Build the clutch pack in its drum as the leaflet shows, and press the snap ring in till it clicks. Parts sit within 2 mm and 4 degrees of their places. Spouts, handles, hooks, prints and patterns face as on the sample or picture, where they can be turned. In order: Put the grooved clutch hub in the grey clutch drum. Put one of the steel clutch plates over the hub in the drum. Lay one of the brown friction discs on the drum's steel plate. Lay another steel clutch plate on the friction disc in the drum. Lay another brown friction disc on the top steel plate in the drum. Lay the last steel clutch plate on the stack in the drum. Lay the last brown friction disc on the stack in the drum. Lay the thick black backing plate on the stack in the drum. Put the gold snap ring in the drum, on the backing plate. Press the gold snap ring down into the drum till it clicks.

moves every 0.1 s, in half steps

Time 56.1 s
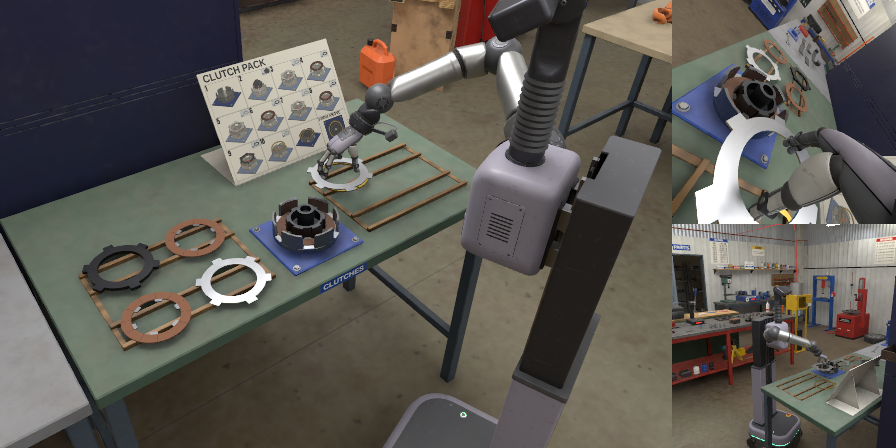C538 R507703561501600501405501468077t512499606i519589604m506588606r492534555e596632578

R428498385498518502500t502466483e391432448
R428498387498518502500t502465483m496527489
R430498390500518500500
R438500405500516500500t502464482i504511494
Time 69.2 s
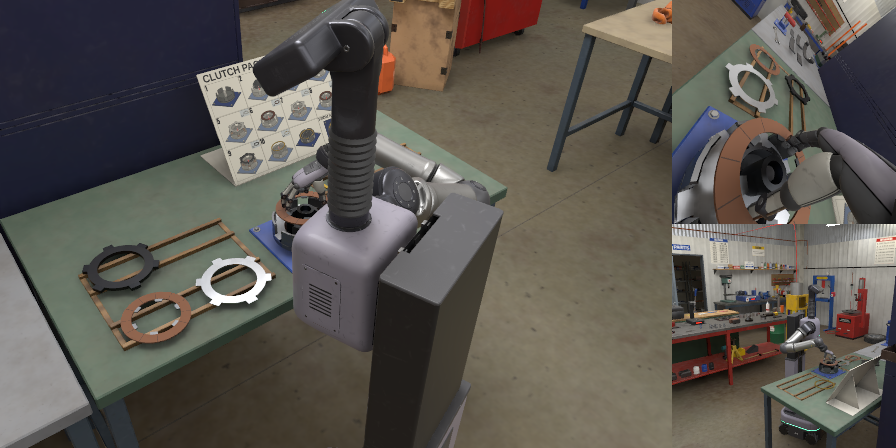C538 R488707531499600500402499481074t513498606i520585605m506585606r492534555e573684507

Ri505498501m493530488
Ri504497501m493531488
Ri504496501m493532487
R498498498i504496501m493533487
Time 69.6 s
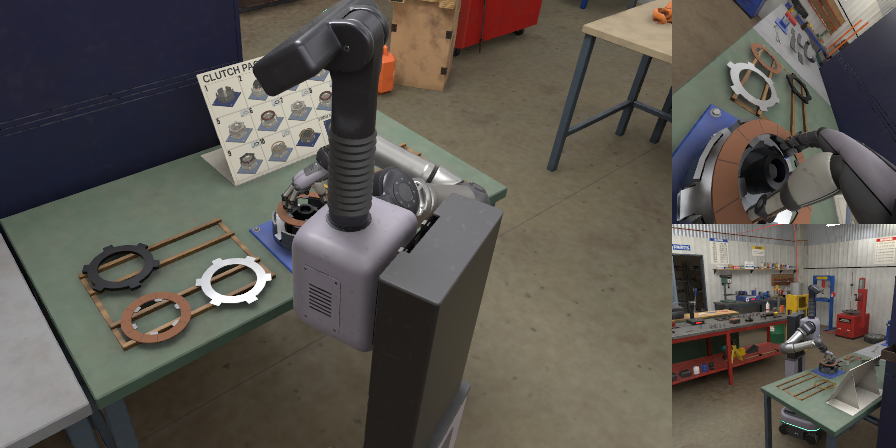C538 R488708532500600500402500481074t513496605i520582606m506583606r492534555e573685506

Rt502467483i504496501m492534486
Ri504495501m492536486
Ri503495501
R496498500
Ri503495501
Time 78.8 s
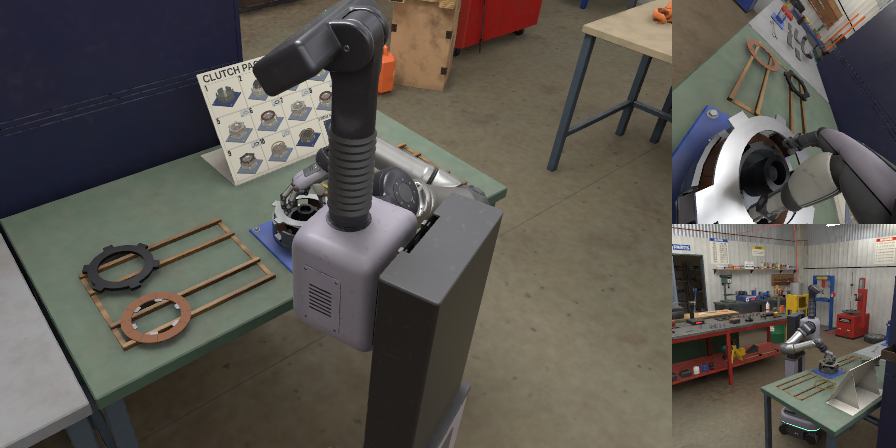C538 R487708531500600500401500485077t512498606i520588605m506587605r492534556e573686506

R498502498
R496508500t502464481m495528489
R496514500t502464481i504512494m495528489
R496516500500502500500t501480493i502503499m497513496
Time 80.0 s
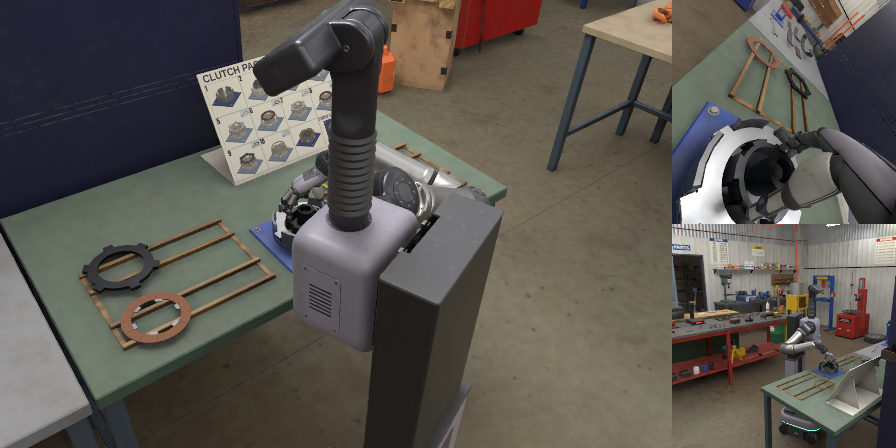C538 R487710531500600500401500486069t513498606i520579606m505580605r492534555e573687505

Rt500499499i500501500m500501500r500500501
R498498500t500504501i500497500m500497500r500501500
Rt500496499i500503500m500503500r500500501
Rt500497499r500500501
R498498500t500501499i500498500m500495500
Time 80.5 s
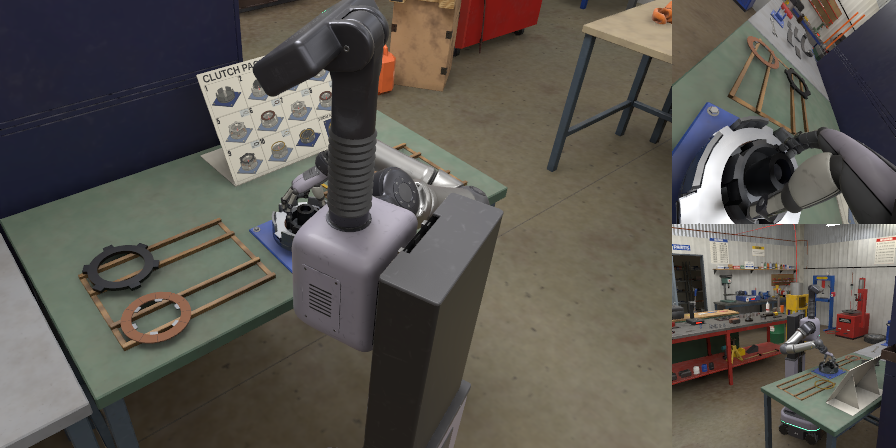C538 R487710531500600500401500486066t513500606i520579606m505579605r492534555e573687505

R498492498t500507499i500494500m500495500
R498482498i500497499
R496470498t500501499i500498499m500497499
R489464493t500502500i500497500m500497500
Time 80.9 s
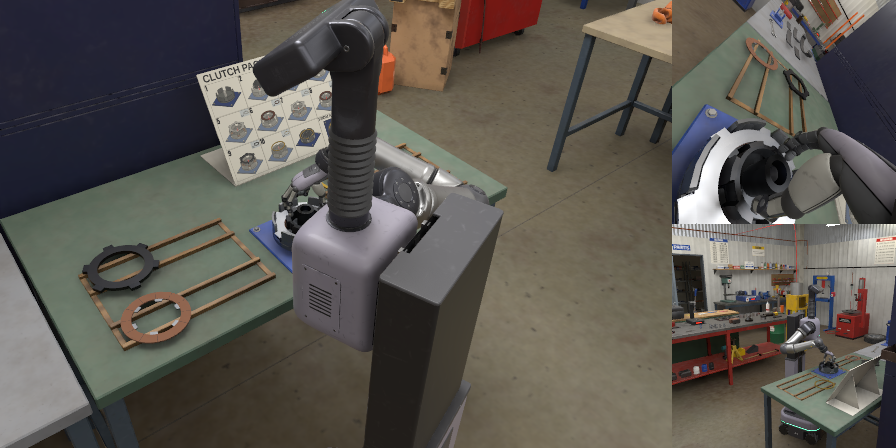C538 R487708531500600500401500486057t513505605i520575605m505574605r492534556e573686506

R475466485t500504500i500497500m500496500r500500499
R455474473t500502500m500499500r500499500e480480536
R430486458t500506500i500496500m500497500r500500499e470468551
R409492448500498500500t500499500i500499500m500501500r500500501
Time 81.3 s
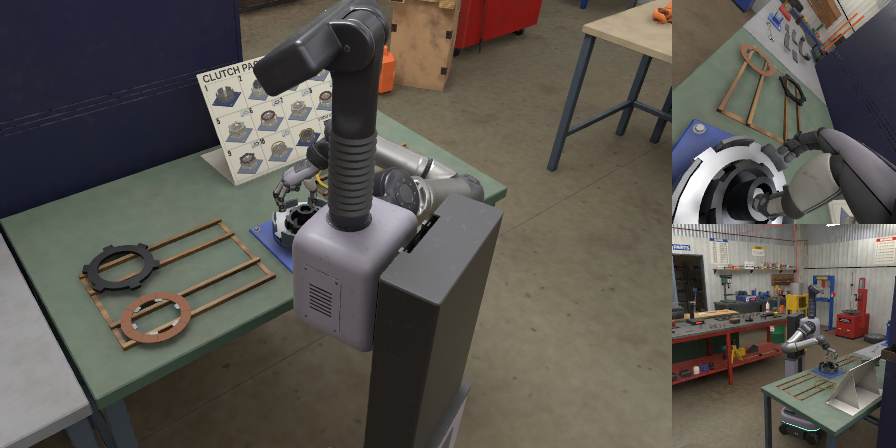C538 R481703527500600500401500486051t513508605i520572605m505571605r492533555e570682512

R394496438
R391498434i500501500
R393500432i500501500
R397500430e386298568
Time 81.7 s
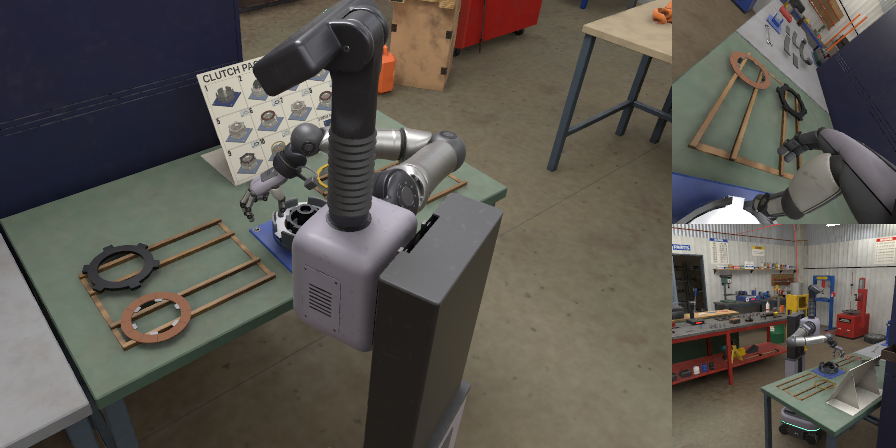C538 R463703517501600500401501485052t513507605i520571605m505572605r492534556e559661527

R400502425e360306543
R399502414500498502500r500500499e343344521
R398502406e337388504
R400500402e340424492
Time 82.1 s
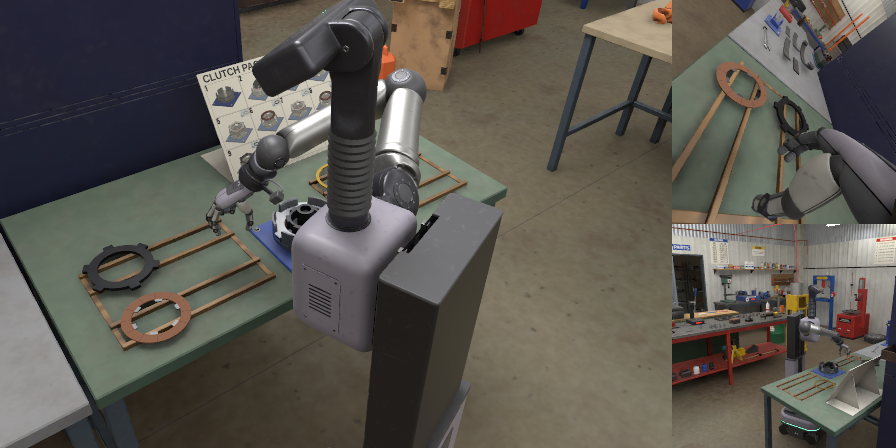C538 R446703504501600501401501485052t513507605i520572605m505572605r492534555e534632533

R405500399498498502500e347450483
R407500395498498502500e356470476
R412504390498498502500
R416512388
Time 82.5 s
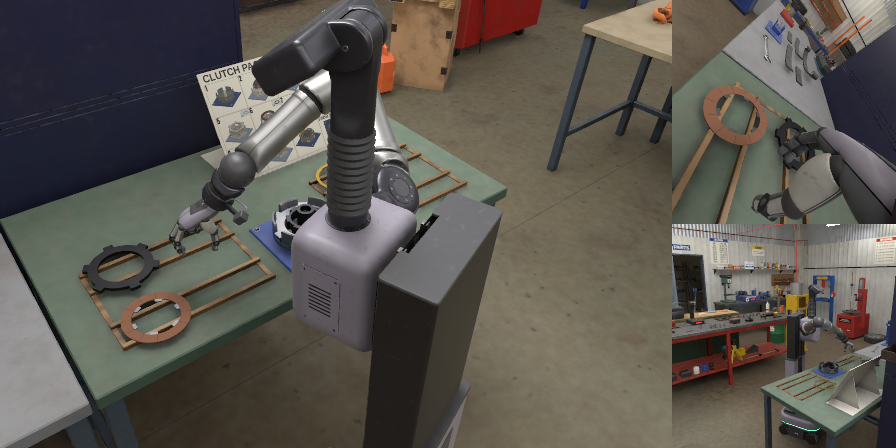C538 R430703487501600501401501484052t513507605i520572605m505572605r492534555e508625529

R420524387498498502500
R425536393
R436544406
R450544426500498502500
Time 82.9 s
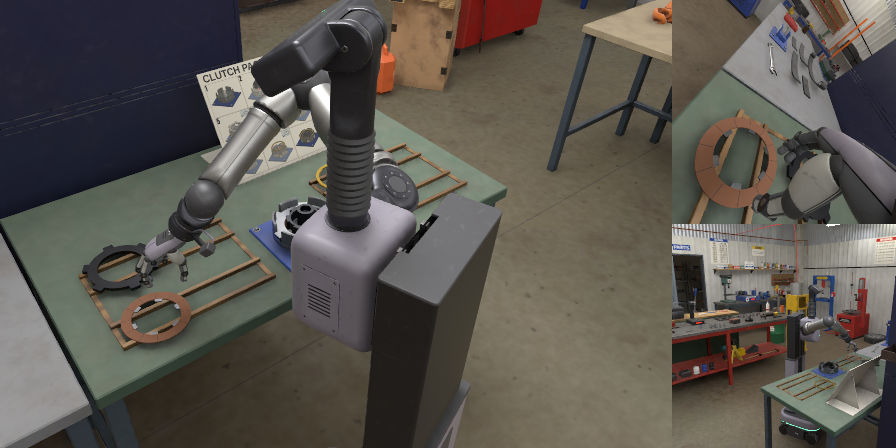C538 R417709470501600500401501483052t513507605i520572605m505572605r492534555e487627520

R467532452
R483518472
R493508489
hold
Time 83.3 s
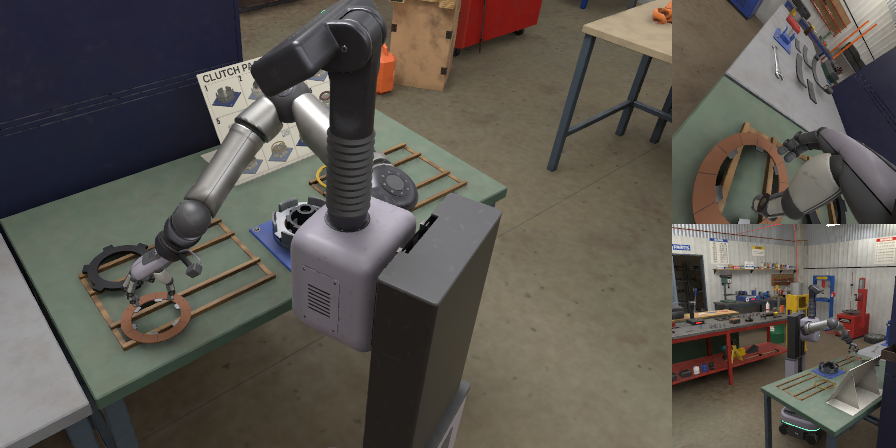C538 R413713463500600500402500482052t513507605i520572605m505572605r492534555e479631516

hold
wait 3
R502500498
R504500498
hold
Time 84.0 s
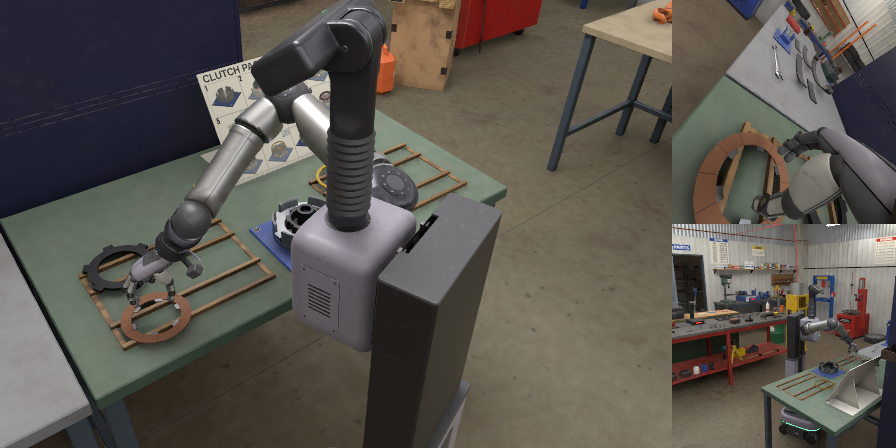C538 R413713463500600500402500482052t513507605i520572605m505572605r492534555e479631517

hold
hold
R500502500
R498510500
R498526500
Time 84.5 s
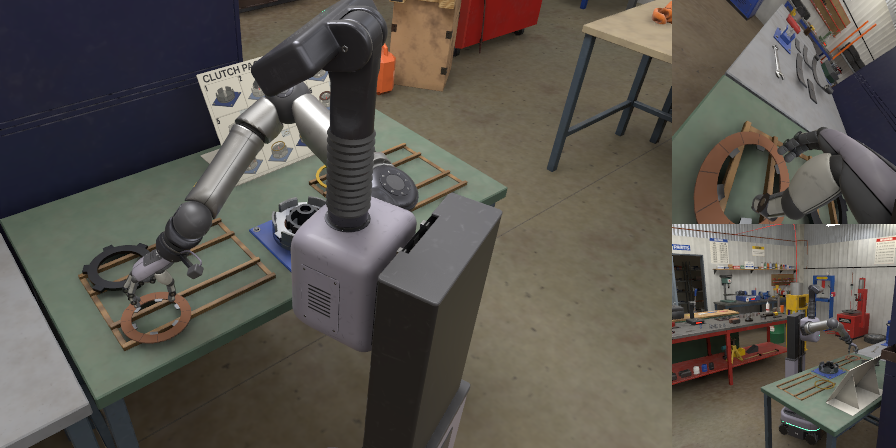C538 R413714463500600500402500482052t513507605i520572605m505572605r492534555e479632517

R498542498
R500554498
R500554498500502500500
R500542500
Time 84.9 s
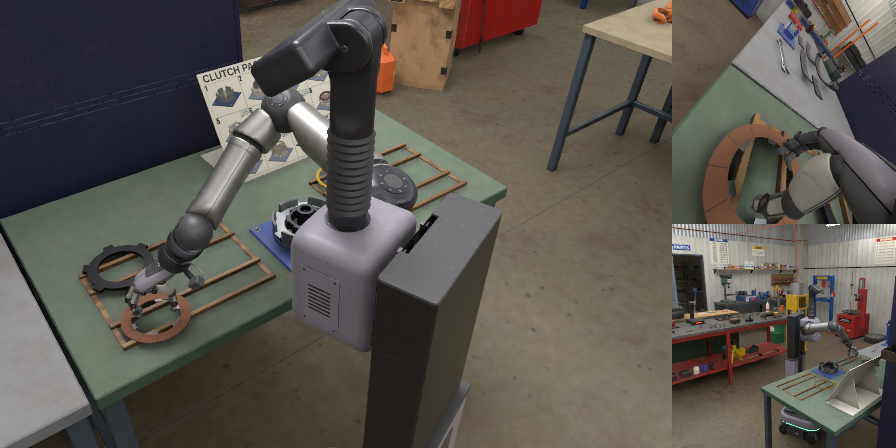C538 R413722464500600500402500483052t513507605i520572605m505572605r492534555e477638517

R500528498t500495500i500505500m500504500
Rt500487500i500513500m500513500
R498504498t500483499i500513500m500519500
Ri500509499m500520499
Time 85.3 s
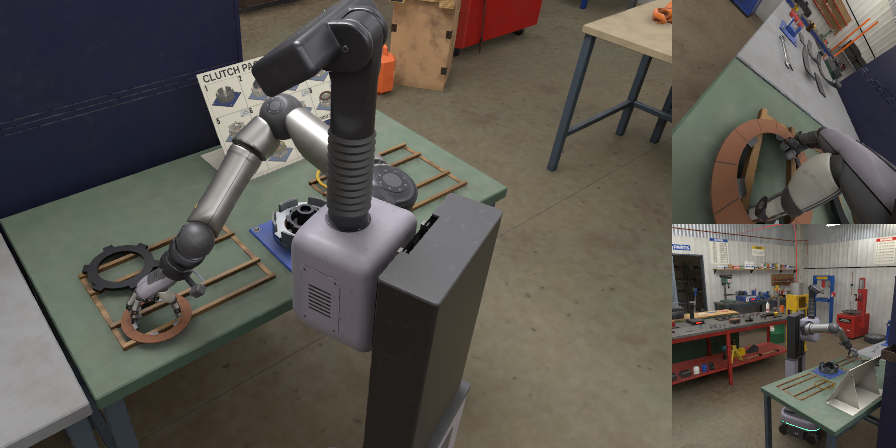C538 R413725463500600500401500483072t512497605i520583606m506579606r492534555e476641517

R494500501t501492498i500507499m499518498
Rt501490497i500508498m498518497
R492500501t501488496i500509497m497519496
R490500501t502486496i501509497m497519496
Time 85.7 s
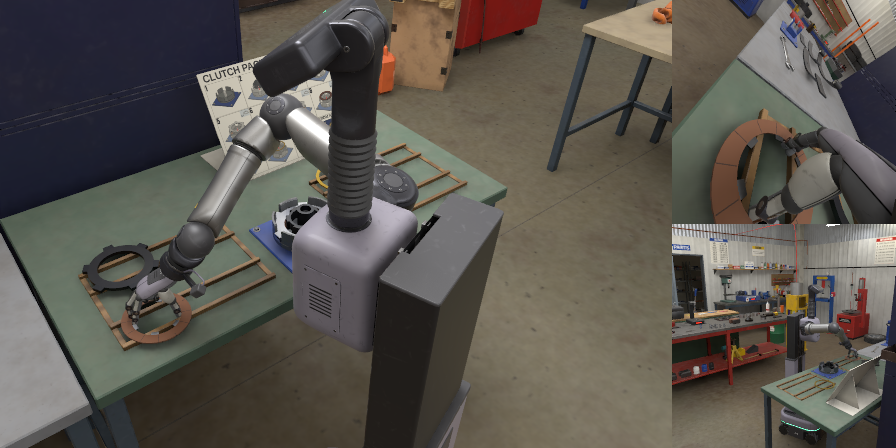C538 R413725463500600500402500482073t512498605i519585606m507583607r492534555e476641517

Rt502484495i501509496m496520495
R490502503t502482494i501510496m495521494
R490502503t502481494m495522494
Rt502479492i502511495m494523493
